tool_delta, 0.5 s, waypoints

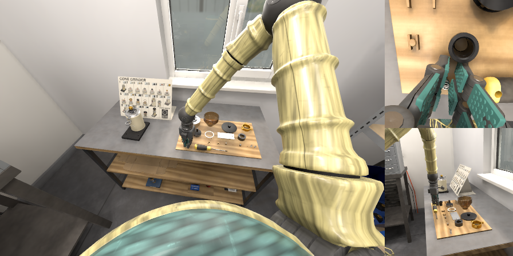R -30 636 508, -1 100 1, 92 1 -39, 11. Camera 666, 0 70 71, 100 0 0

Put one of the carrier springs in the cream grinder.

R500500486500500500498
